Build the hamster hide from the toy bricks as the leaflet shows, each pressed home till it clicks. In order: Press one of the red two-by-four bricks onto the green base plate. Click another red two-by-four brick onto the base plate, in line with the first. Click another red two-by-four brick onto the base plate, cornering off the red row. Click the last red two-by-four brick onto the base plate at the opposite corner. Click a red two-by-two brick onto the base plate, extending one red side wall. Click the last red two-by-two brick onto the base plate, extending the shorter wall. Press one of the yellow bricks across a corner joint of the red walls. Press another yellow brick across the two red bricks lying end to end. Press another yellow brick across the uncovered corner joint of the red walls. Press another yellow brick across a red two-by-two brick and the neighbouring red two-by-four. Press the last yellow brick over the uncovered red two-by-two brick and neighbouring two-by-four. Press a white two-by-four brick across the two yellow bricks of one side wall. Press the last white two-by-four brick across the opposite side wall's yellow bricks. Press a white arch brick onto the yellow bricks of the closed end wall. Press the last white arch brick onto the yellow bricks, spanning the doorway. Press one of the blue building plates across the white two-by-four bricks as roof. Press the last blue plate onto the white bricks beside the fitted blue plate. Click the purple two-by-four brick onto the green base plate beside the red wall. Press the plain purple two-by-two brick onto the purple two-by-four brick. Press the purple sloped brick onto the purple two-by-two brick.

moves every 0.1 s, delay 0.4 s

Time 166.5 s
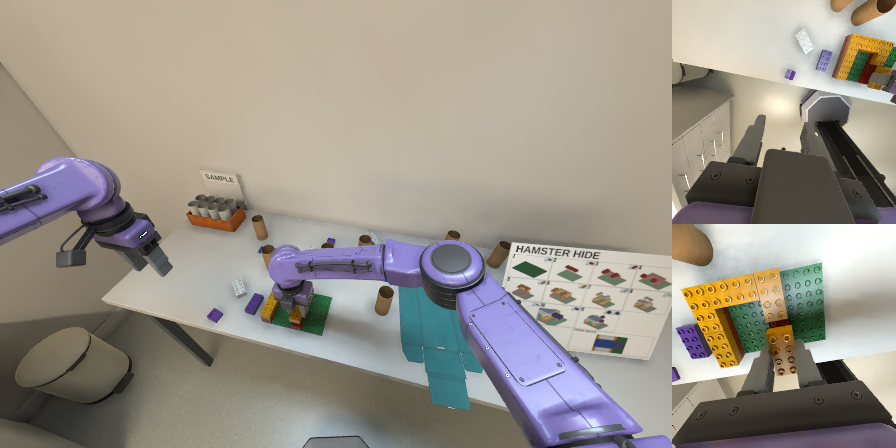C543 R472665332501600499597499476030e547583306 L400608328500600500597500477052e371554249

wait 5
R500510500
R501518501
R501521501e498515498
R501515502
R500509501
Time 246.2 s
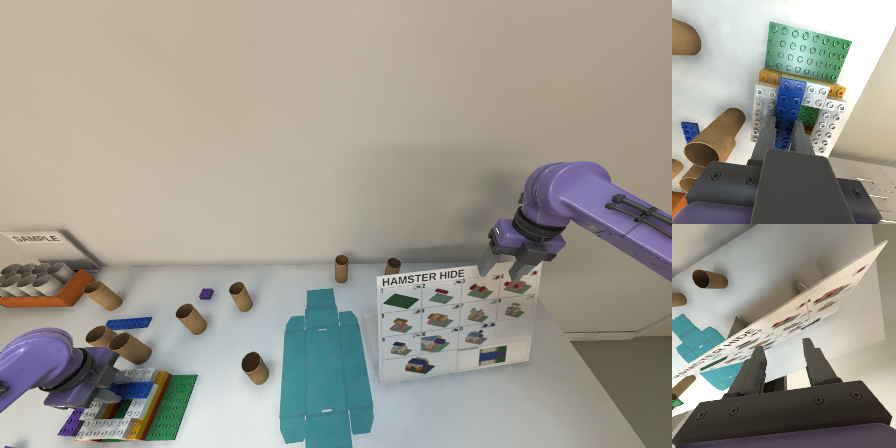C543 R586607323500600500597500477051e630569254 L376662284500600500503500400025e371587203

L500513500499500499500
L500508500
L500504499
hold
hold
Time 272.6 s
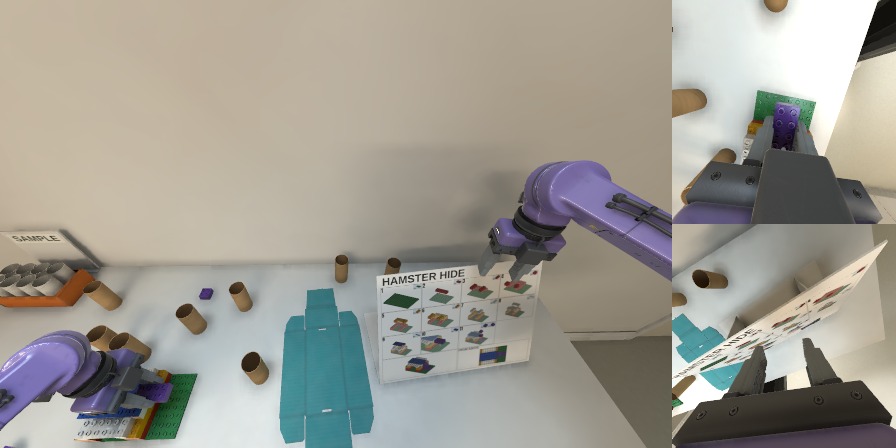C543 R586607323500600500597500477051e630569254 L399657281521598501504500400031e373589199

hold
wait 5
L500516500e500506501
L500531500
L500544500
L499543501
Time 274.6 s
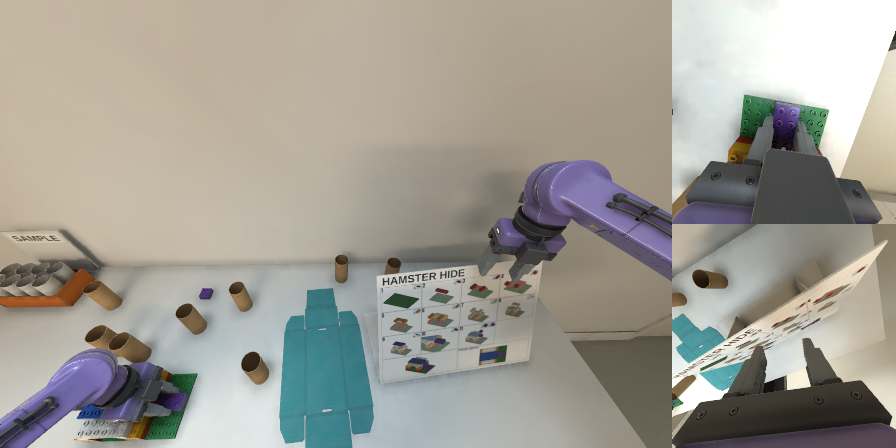C543 R586607323500600500597500477051e630569254 L399675281521598501503500400031e371591204

L500512500
hold
L500506500
L500503500
L500502500
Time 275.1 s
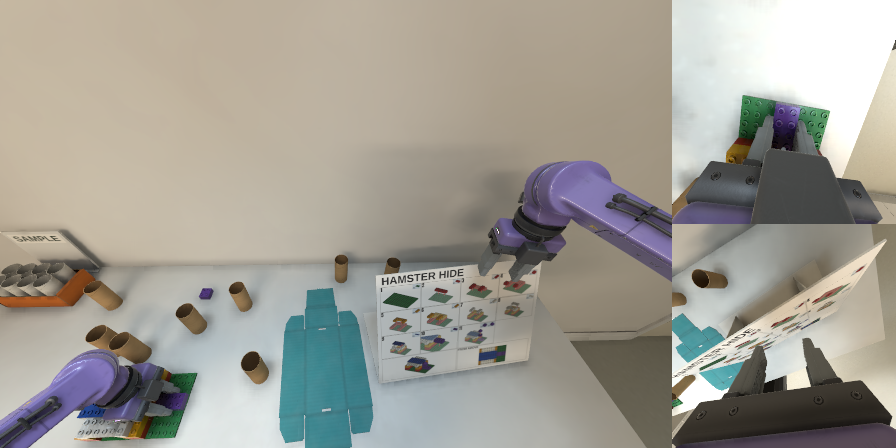C543 R586607323500600500597500477051e629569254 L399677282521598501503501400031e370592205

hold
hold
hold
L500501500500500500521
L500499500
L500494501
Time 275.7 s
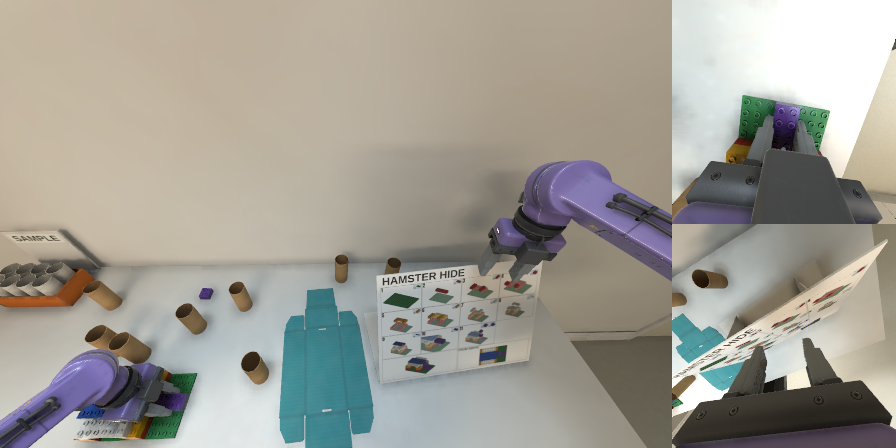C543 R586607323500600500597500477051e630569254 L399676281521598501503500400031e371591205

L500486501
L498473504e503500494
L495461508e502498496
L490453517500500501500e498497504
L486451525
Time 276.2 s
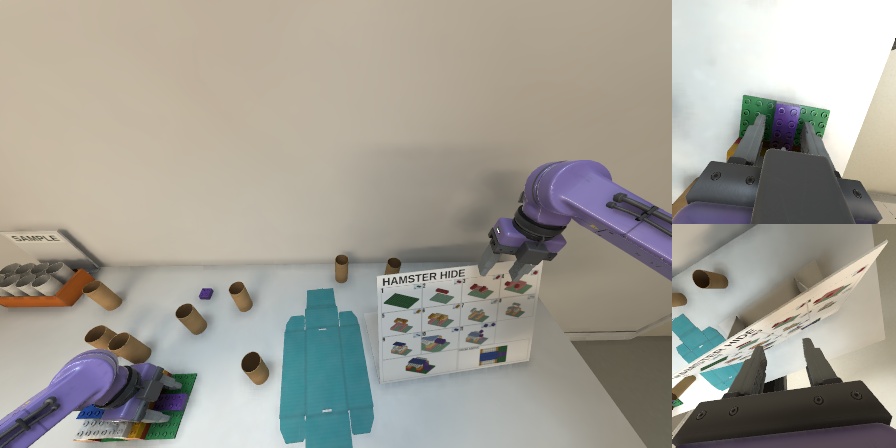C543 R586607323500600500597500477051e630569254 L400676281521598501503500400052e371591204

L481457537499501502500
L477465546499501502500
L475474555499501503500
L474481560500500503500
L475487563500500504500
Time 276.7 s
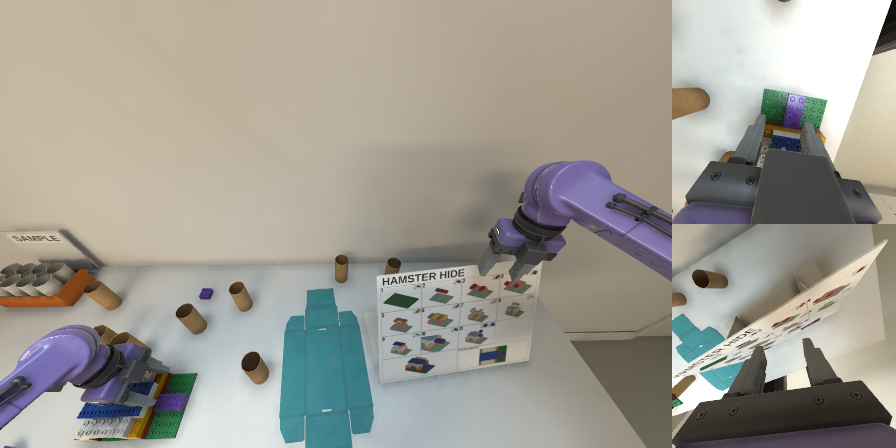C543 R586607323500600500597500477051e630569254 L396659287520598501503500400052e371590204

L477493565501500504500
L481500566501501505500
L486508566501501505500
L493516565501501505500
L499523563501501506500
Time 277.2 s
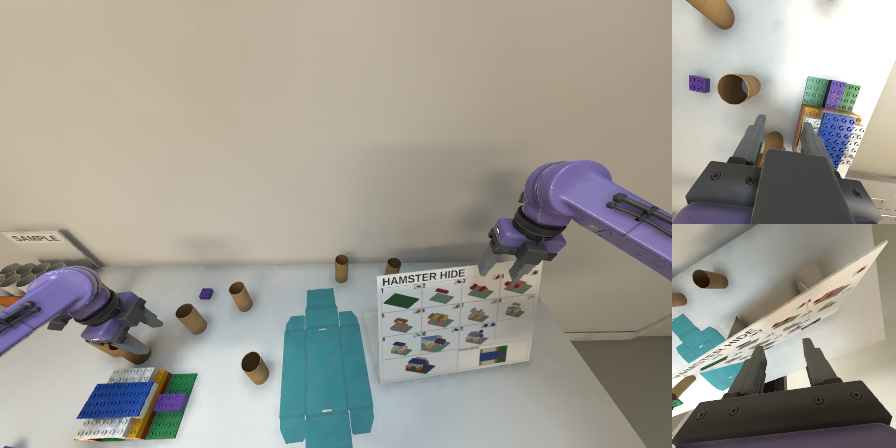C543 R586607323500600500597500477051e630569254 L386649311516599499502499400052e365584226

L508529559501501507500
L515534552501501507500
L521537543501501506500
L522536533501501506500
L518530522
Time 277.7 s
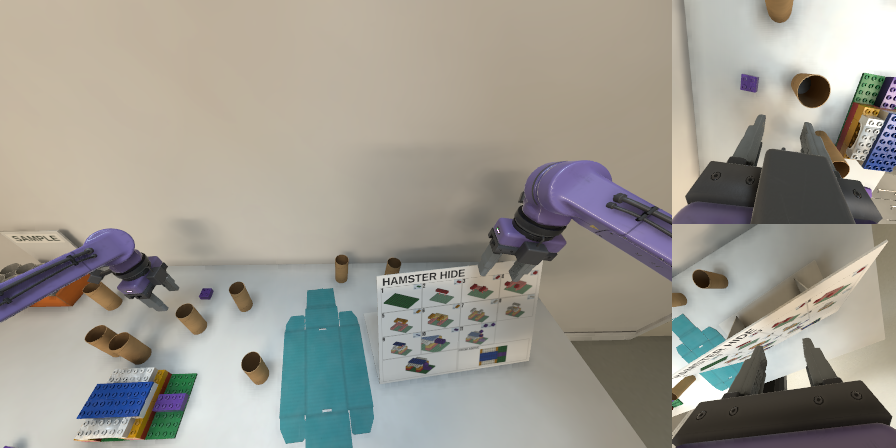C543 R586607323500600500597500477051e630569254 L382654338509600499501499400052e368575256

L512521512501500503500
L506512505501500502500
hold
hold
hold
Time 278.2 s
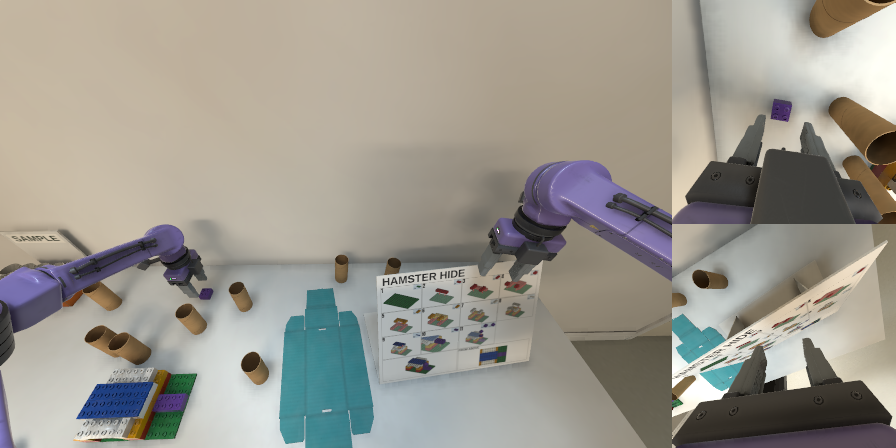C543 R586607323500600500597500477051e630569254 L390668354501600499499499400052e380577278

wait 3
L500505500
L500511500e502509502
L501518500
L501522500
L500520500
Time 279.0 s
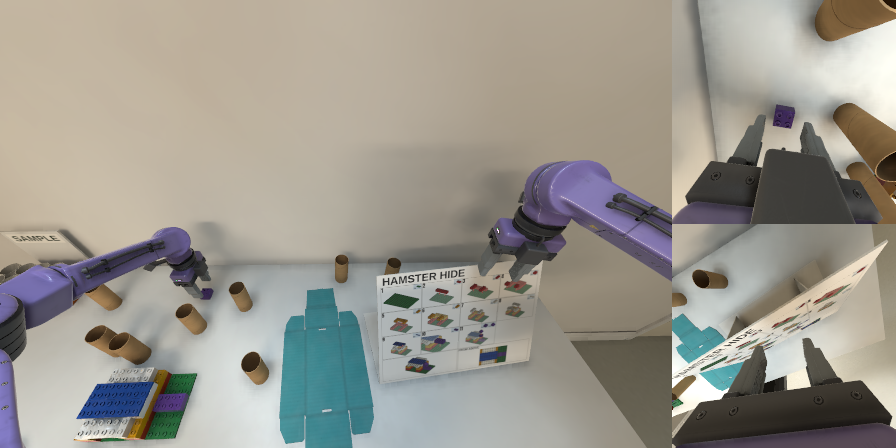C543 R586607323500600500597500477051e630569254 L391670355500600500499500400052e382578280

L500516499
L500509500
hold
L500501500
hold
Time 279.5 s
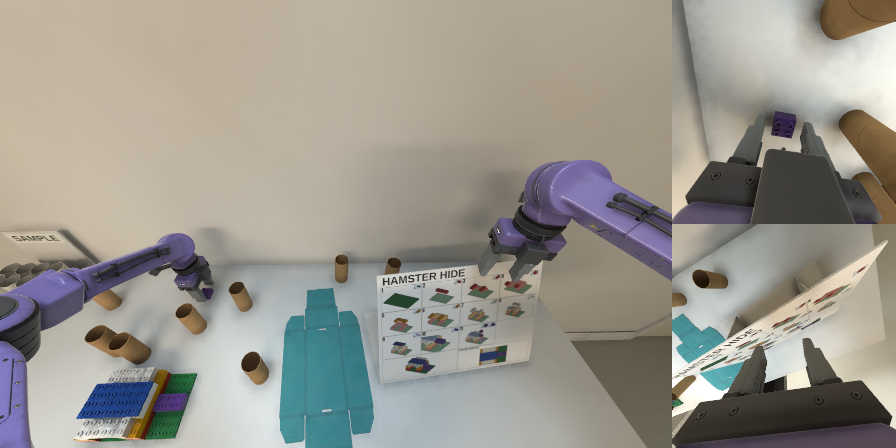C543 R586607323500600500597500477051e630569254 L391676355500600500499500400052e384582281

hold
hold
L500500500500500500469
hold
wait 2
L500499500
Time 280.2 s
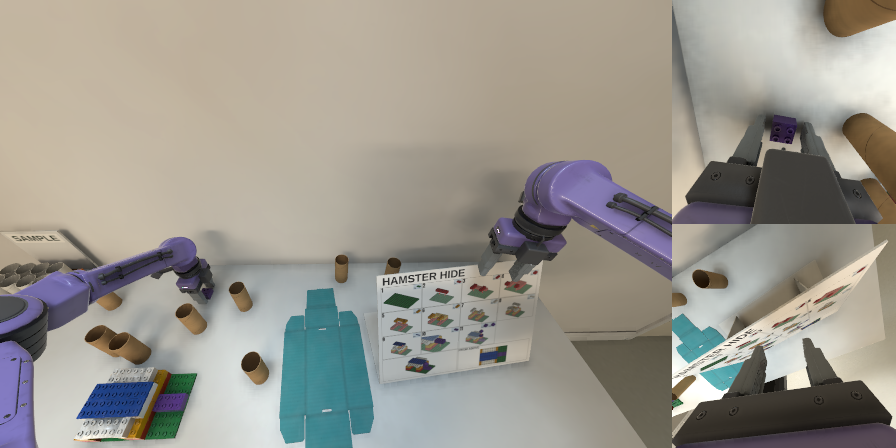C543 R586607323500600500597500477051e630569254 L391679355500600500499500400052e384583282

L500495499
L501488498500501500500
L502476496
L503464493500502500500
L504453488500503500500
L506448483499504500500e481480473
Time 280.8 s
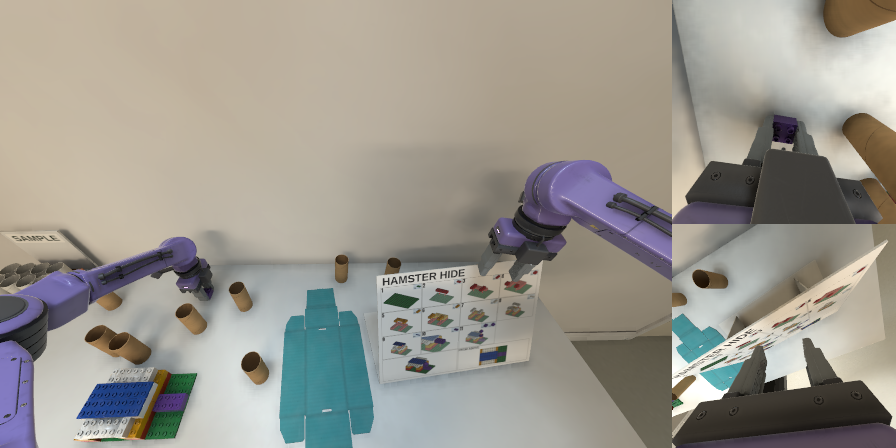C543 R586607323500600500597500477051e630569254 L391678355500600500499500400031e384582282

L509448476499506500500e480481469
L511452470499508499500e480486467
L513462466499509500500e482490467
L513472465499509500500
L511483471499507500500
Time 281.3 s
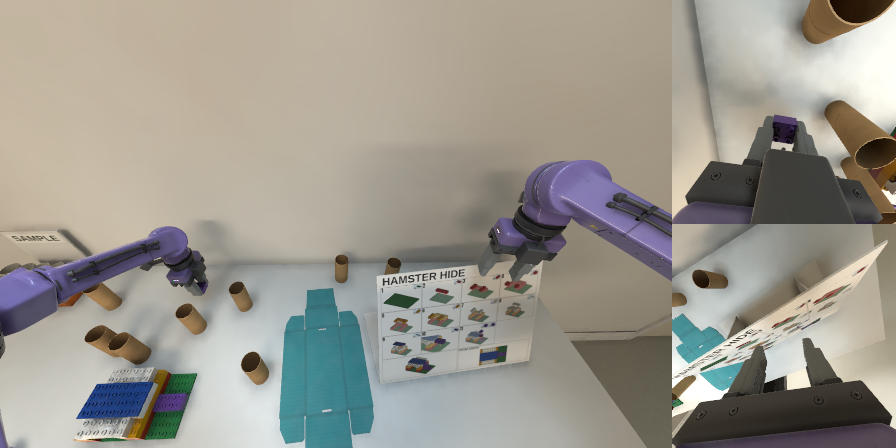C543 R586607323500600500597500477051e630569254 L392664352500600501496501400031e378575275

L508491479499505499500
L505497488499503499500
hold
hold
hold
